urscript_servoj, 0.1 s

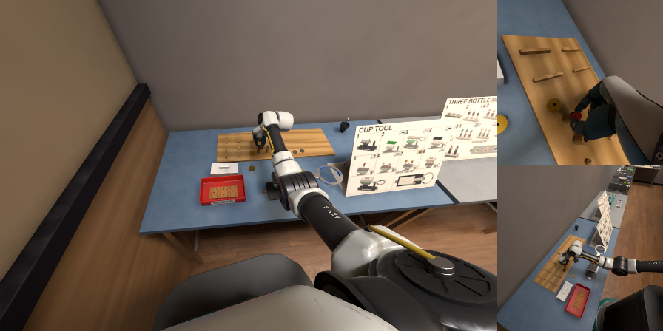R joints 48 6 52 22 -67 -31, 666 -238 61, 0 0 -100, 90 43 0, 3, tips 15 33 125, 16 59 126, 6 43 74, -10 40 66, -22 39 59. Torso joints 444. Base. Head -15 50. Camera 68 -24 663, 62 -17 -77, -26 -97 0
servoj([0.8298, 0.0992, 0.9058, 0.3858, -1.1706, -0.5418])
rq_move(247)
set_thumb([0.015, 0.033, 0.125])
set_index([0.016, 0.059, 0.126])
set_middle([0.006, 0.043, 0.074])
set_ring([-0.010, 0.040, 0.066])
set_little([-0.022, 0.039, 0.059])
set_torso([0.444])
set_base([0.000, 0.000, 0.0000])
set_head([-0.2629, 0.8723])

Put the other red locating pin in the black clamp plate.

rq_move(254)
set_thumb([0.016, 0.040, 0.122])
set_index([0.017, 0.050, 0.123])
set_middle([0.006, 0.043, 0.072])
set_ring([-0.010, 0.040, 0.064])
set_little([-0.021, 0.039, 0.058])
set_base([0.000, 0.000, -0.0001])
